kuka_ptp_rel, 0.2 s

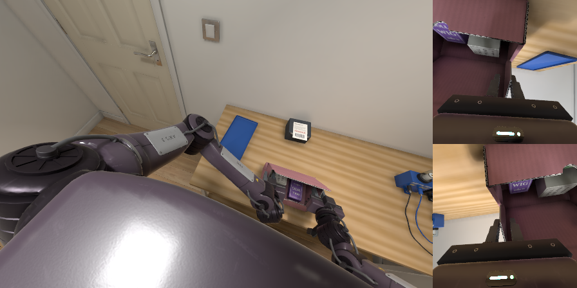R joints 38 61 -106 102 41 -32 72, 475 -259 132, 84 8 -53, -6 100 5, 22. L joints 56 0 -119 81 -23 -88 150, 451 -58 131, 85 12 -51, -17 98 -5, 22. Torso joints 867. Head 27 58. Camera 116 29 814, 46 24 -85, 46 -89 0

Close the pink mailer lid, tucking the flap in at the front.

R: PTP_REL {A1 -0.23, A2 2.94, A3 -1.92, A4 4.70, A5 3.35, A6 -0.40, A7 -2.83}
L: PTP_REL {A1 -0.94, A2 0.85, A3 1.25, A4 3.58, A5 -0.43, A6 -3.60, A7 -0.63}
